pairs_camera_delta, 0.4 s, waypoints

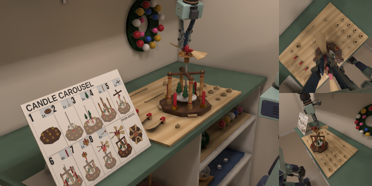R 188 -211 1583, -9 83 55, 92 -15 37, 11. Base. Camera 649, 0 -94 -35

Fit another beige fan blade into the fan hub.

position x=+0 y=-2 z=-1 rotation rx=+0.1 ry=+0.0 rz=+0.0 grip=+17 | base forward=+0 left=+0 turn_left=+0.0
